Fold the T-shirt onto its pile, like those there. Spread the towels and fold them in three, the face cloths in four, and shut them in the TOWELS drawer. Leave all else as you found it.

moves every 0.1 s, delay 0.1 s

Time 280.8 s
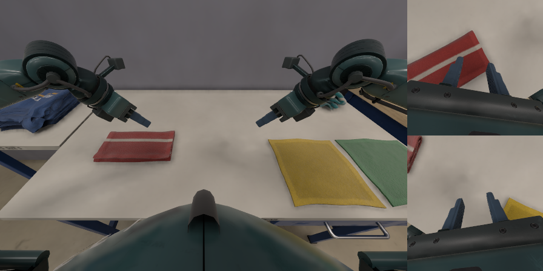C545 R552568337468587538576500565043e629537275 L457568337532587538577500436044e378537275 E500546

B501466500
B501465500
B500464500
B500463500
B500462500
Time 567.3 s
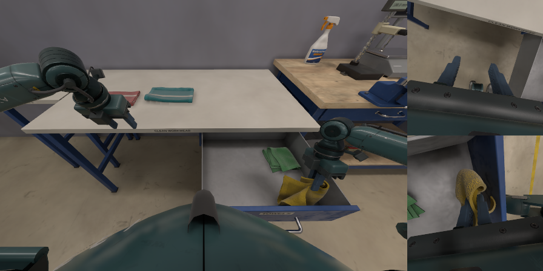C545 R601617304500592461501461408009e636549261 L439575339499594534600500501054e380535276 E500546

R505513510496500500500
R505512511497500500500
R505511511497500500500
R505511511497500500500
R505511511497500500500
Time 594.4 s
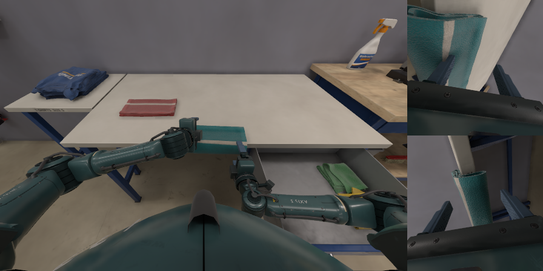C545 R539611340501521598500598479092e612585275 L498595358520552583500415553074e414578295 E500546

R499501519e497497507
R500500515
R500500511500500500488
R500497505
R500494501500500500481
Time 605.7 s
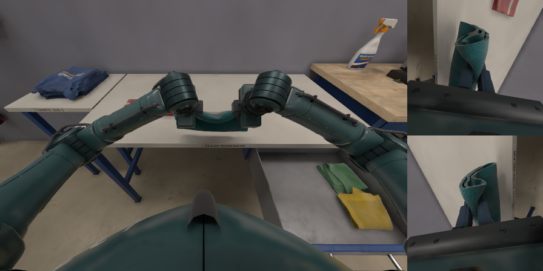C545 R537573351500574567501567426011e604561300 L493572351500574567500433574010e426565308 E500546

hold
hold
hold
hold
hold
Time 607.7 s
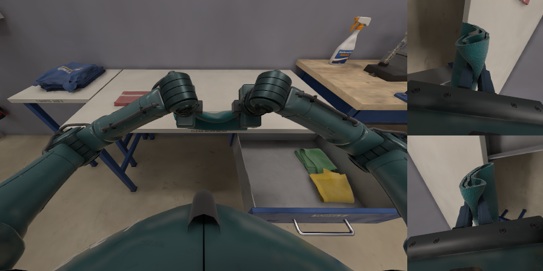C545 R537573351501574567501567426011e604561300 L493573351500574567500433574010e426565307 E500546

B500482500
L501500500 B500478500
B500474500
B499472499
B499469499
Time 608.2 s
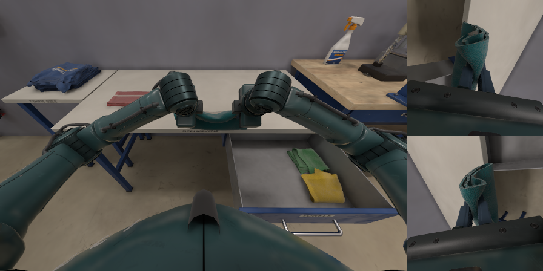C545 R537573351501574567501567426011e603561300 L493573351500574567500433574010e425565308 E500546

B500467500
B500465500
B500464500
B500462500
B500462500
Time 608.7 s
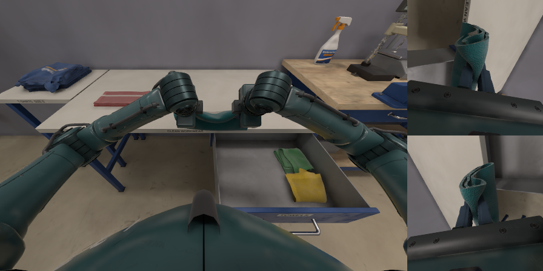C545 R537572351501574567501567426011e602561300 L493573351500574567500433574010e424565308 E500546

B500461500
B500462500
B500463500
B500464500
B500466500
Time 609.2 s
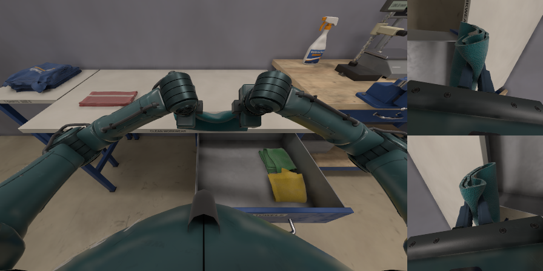C545 R537573351500574567501567426011e602561300 L493573351500574567500433574010e424565308 E500546

B500468500
B500471500
B500474500
B500477499
B500481500
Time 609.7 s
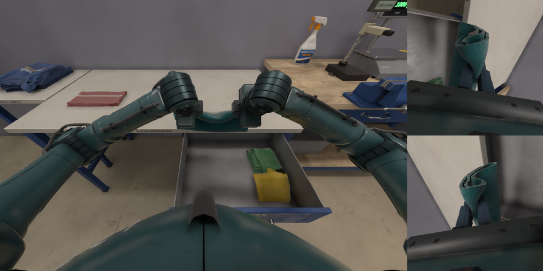C545 R537573351500574567501567426011e603561300 L493573351500574567500433574010e425565308 E500546

B500484500
B500489500
B500493500
B500497500
hold
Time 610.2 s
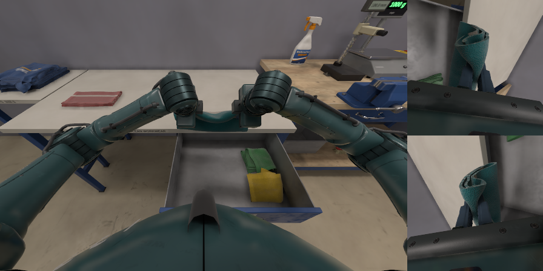C545 R537573351500574567501567426011e604561300 L493573351500574567500433574010e426565308 E500546

hold
hold
R500503496498500500500 L500503496498500500500
R500505492495500500500 L500506492495500500500e498496501
R500508488492500500500 L500508488492500500500e496491502
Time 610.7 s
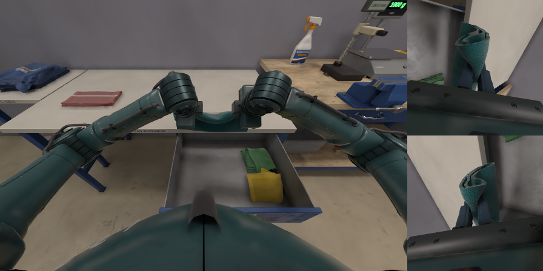C545 R537573350501575566501566425011e604561300 L493574350500575566500434575010e426566308 E500546

R501511485490500500500e502497499 L500510485490500500500e496490503
R501514482489500500500e506492499 L501514481489500500500e496492502
R501515480488500500500e507490499 L501515479488500500500e496492502
R500515479488500500500e506490499 L500515479487500500500e496493501
R500515479488500500500e506490499 L500515479487500500500e496493501
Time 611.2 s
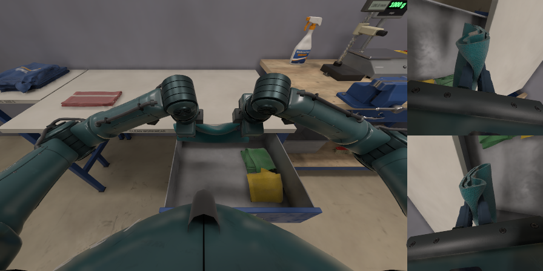C545 R537580341500586550500550414011e606559299 L494580341500586551500449586010e424561309 E500546

R500515479488500500500e506491499 L500515479488500500500e496493501
R501515479488500500500e506491499 L500515478488500500500e496493501
R501514479488500500500e505492498 L500514479489500500500e496493501
R500514478488500500500e503497498 L500514478489500500500e496492501
R500514478489500500500 L500514478489500500500e496493500
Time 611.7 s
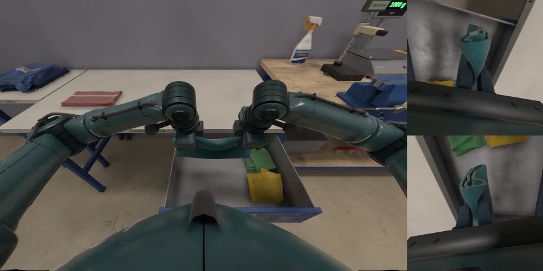C545 R537588330500595531500531405011e609554299 L494588330500595532500468595010e422557309 E500546

R500514478489500500500 L501513478488500500500e497493501
R501513479489500500500 L501513479489500500500e497493501
R501513478489500500500 L500513478489500500500e496494500
R500513479490500500500e503501497 L500513478489501500500e497495500
R500514479490500500500e504496498 L500513479490501500500e498500499
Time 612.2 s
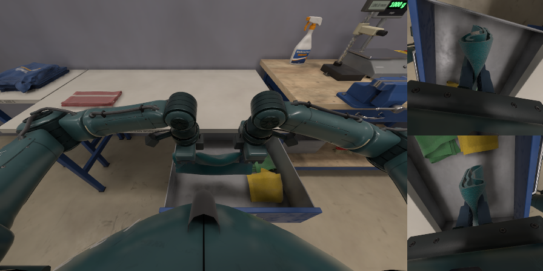C545 R537595318500599513500513401011e609557298 L494595318500599513500487599009e420554309 E500546

R500514480490500500500e504499498 L500514480490500500500
R500514480490500500500 L500515480490500500500
R500515480490500500500 L500516480490500500500
R500516482491500500500 L500516482491500500500
R500517483492500500500 L500517483491500500500
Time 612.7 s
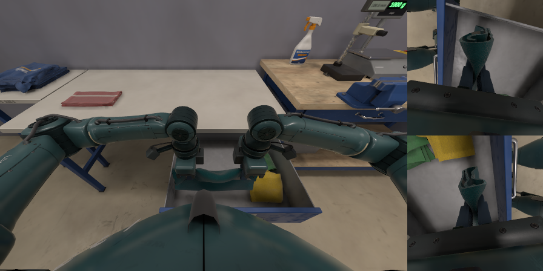C545 R537603307500600495500495400011e610558296 L494603307500600496500504600009e419557308 E500546

R500518483492500500500 L500517483492500500500
R500517485493500500500 L500517484493500500500
R500518486493500500500 L500519485493500500500
R500520489493500500500 L500520489492500500500
R500521493492500500500 L500521493491500500500
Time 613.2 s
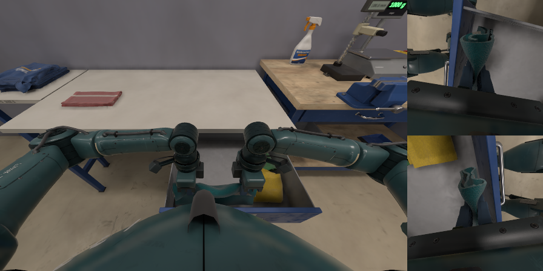C545 R537613299500598482500482402011e611564294 L494613299500598482500518598009e419564306 E500546

R500520500491500500500 L500520500491500500500
R499518508491500501500 L500518507491500500500
R499516512491500501500 L500516512491500500500
R500514514492500500500 L500515515492500500500
R500514515493500500500 L500514515493500500500
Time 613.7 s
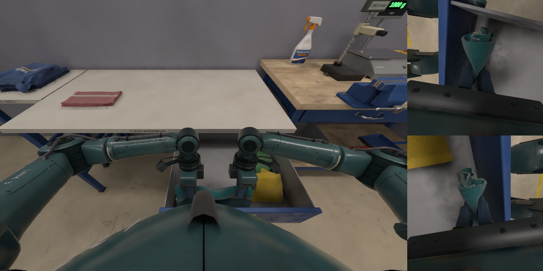C545 R537623301500594467500467406011e608568293 L494623301500594467500533594009e420570304 E500546

R499514516493500500500 L500514515493500500500
R500514516493500500500 L500514516493500500500
R500514516494500500500 L500514516494500500500
R499514516494500500500 L501514515494500500500
R500514516494500500500 L500514515494500500500
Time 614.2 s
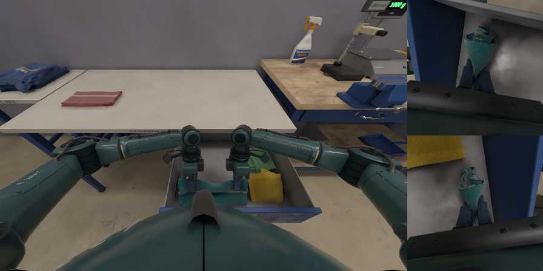C545 R537631310500590455500455410010e602571296 L494631310500590455500545590009e425572304 E500546

R500514516494500500500 L500514516494500500500
R500513516495500500500 L500513517495500500500
R500512516496500500500 L500512516496500500500
R500511515497500500500 L500511514497500500500
R500508511498500500500 L500508511497500500500
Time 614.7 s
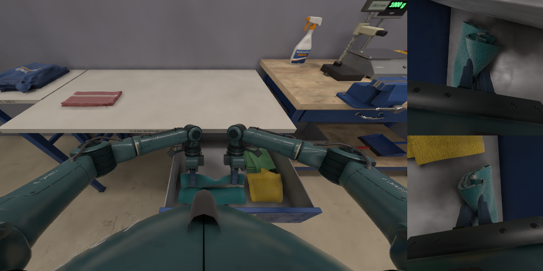C545 R537638319500585447500447415010e594574300 L494638319500585447500553585009e433575305 E500546

R500505508498500500500 L500505508
R500503504 L500503504499500500500
hold
R500500500 L500500500
hold
hold
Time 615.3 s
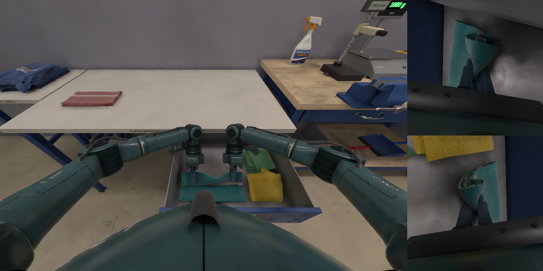C545 R537640321500584445500445416010e590575301 L494640321500584445500555584009e437575306 E500546

R500500501 L500500501
R500500502 L500500502
R500501503499500500500 L500501503499500500500
R500502504 L500501504
R500502505 L500501504499500500500
R500501504499500499500 L500501504499500500500
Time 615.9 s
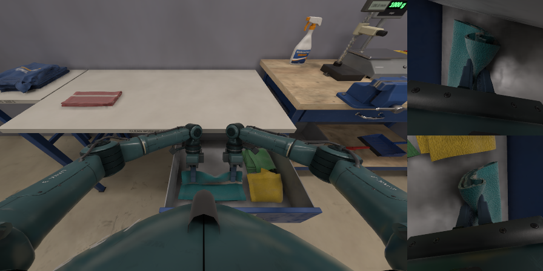C545 R537641323500583445500445417010e589575301 L494641323500583445500555583009e439575306 E500546

R500501503 L500501503
R500501503499500500500 L500501502499500500500
hold
L500500500
hold
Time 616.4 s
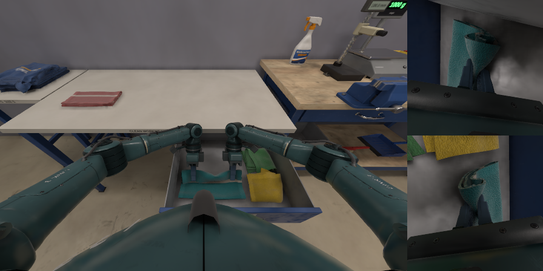C545 R537641324500583444500444417010e587575302 L494641324500583444500556583009e440575306 E500546

hold
R500500500500500500510 L500500501500500500510
R500500500500500500516 L500500501500500500517
R500500500501500500500 L500500501501500500500
R500500501501500500515 L500500501501500500518
R500499502501500500500 L500500502501500500500
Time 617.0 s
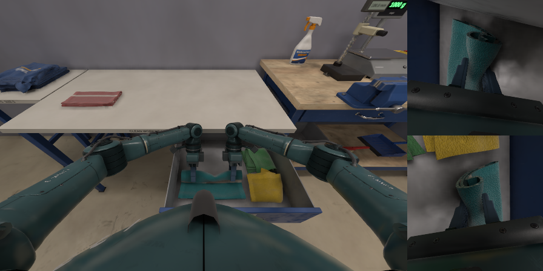C545 R537641324500584445500445416031e587575302 L494641325500584445500555584031e440575306 E500546

R500498503501500500517 L500499504501500500517
R500496508503500500500 L500495508503500500500
R500492513505501500505 L500491513505500500504
R500485517508500500500 L500485517508500500500e494486506
R500480519510500500500 L500481519510500500500
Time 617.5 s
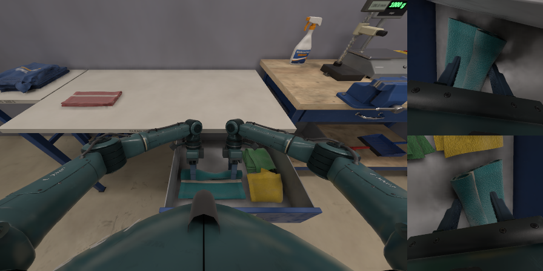C545 R537638329500587450499450413055e587573303 L494638329500587450500550587054e440573307 E500546

R500476518512500500500e511483504 L500477518512500500500
R500475515513500500500 L500475516513500500503
R501473511514500500500 L499473512514500500500
R501473509515500500503 L499472509515500500500
R501472506516500500500 L499472506516500500500
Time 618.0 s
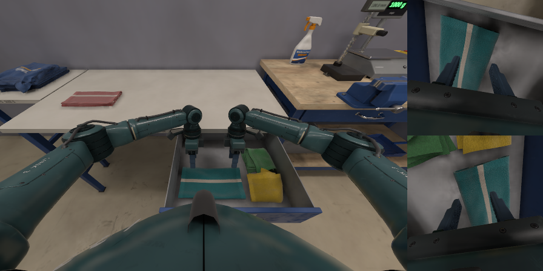C545 R537625337500596472500472404055e594565304 L494625337500596473500527596057e433565310 E500546

R503471504517500500500 L498471505517500500503
R504471503518500500500 L497472503517500499500
R504473503517500500505 L497472503517500499503
R503473504517500500500 L496472504518500500500e484482499
R502473504517500500500 L496473505518500500500
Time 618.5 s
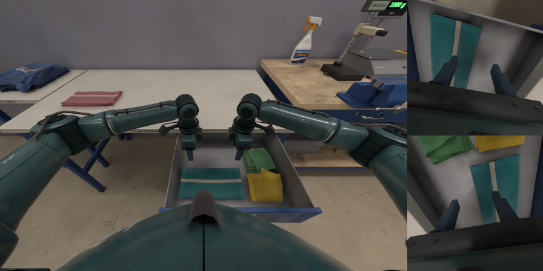C545 R539610340500600505500505400063e604559301 L492610340501600505500495600063e423557310 E500546

R502473505518500500500 L496474506517500500500
R502475506518500500505 L496475506517500500505
R502475508517500500500e509488496 L497475507518500500500
R501475509517500500500 L496475508518500500500
R501476509518500500500 L496475510517500500500
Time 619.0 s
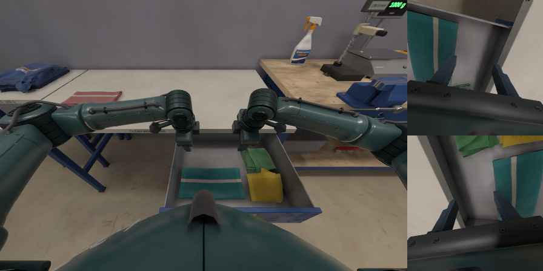C545 R540595343500593537500537407068e610553298 L490596343501593538500462593068e417549309 E500546

R501477509517500500505 L495476510517500500505
R501479510516500500500 L496479510516500501500
R500481509514500500500 L496482509514500501500
R500486507511500500500 L497486507511500500500
R500490505508501500500 L498490505508500500500
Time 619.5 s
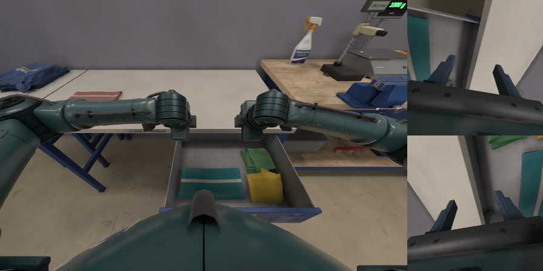C545 R540584348500578563500563422073e613550296 L488584348500578563500437578073e413545308 E500546

R500495503504501500500 L499494503504500500500
R500498501502500500500
hold
hold
hold
B500502500
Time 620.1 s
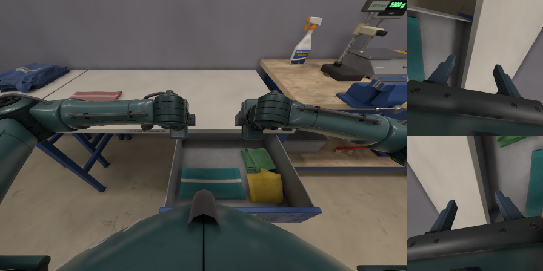C545 R540582349500574567500567426073e613550296 L488582349500575567500433575073e413544307 E500546

B500506500
B500510500
B500514500
B500518500
B500522500
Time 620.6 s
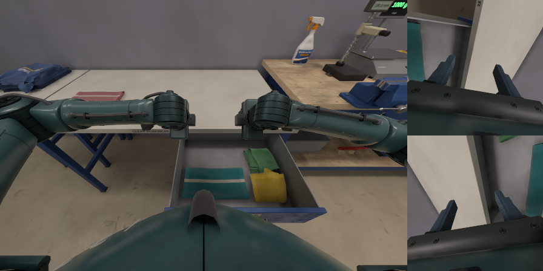C545 R540582349500574567500567426073e614550296 L488582349500575567500433575073e414544307 E500546

B500525500
B500528499
B500531499
B501533500
B501535500
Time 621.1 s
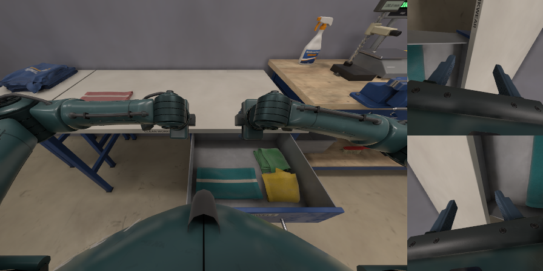C545 R540582349500574567500567426073e615550296 L488582349500575567500433575073e414544307 E500546

B500537500
R500500500 B500538499
B500538499
B500539500
B500538500
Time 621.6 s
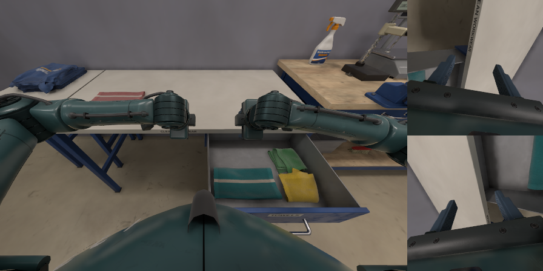C545 R540582349500574567500567426073e615550296 L488582349500575567500433575073e415544307 E500546

B500537500
B500536499
B500534499
B501532500
B501529500
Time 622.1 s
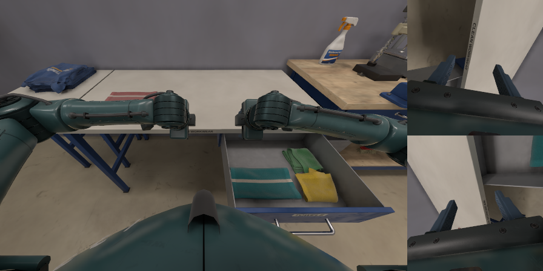C545 R540582349500574567500567426073e615550296 L488582349500575567500433575073e415544307 E500546

B500527500
B500523500
B500520500
B500516500
B500512500
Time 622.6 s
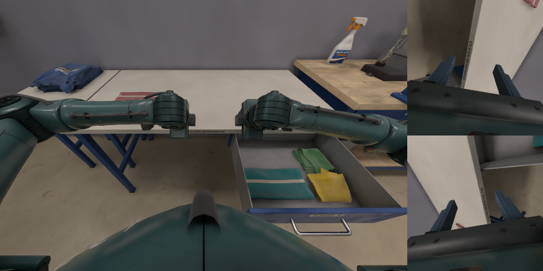C545 R540582349500574567500567426073e614550296 L488582349500575567500433575073e414544307 E500546

L500500500 B500508500
hold
B500502500
B501504500
B502508500
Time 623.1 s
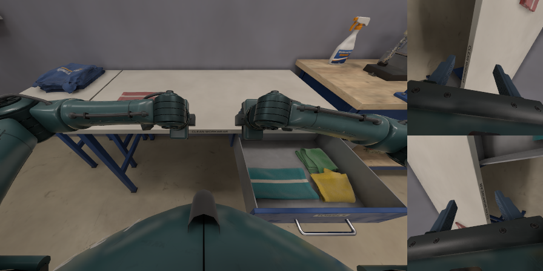C545 R540582349500574567500567426073e613550296 L488582349500575567500433575073e413544307 E500546

B502512500
B503515500
B504519499
B504522499
B505525500
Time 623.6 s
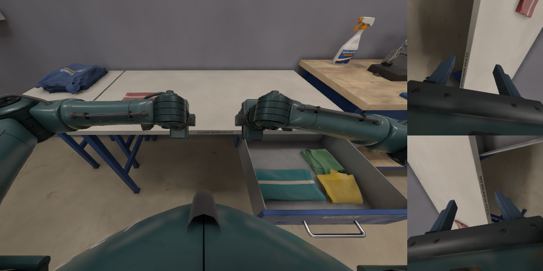C545 R540582349500574567500567426073e614550296 L488582349500575567500433575073e414544307 E500546

B505528500
B506530500
B506532500
B507534500
B507536500
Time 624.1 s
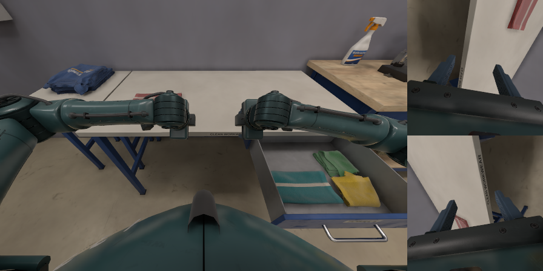C545 R540582349500574567500567426073e615550296 L488582349500575567500433575073e414544307 E500546

B507537500
B507538500
B508539500
B508539500
B508540500
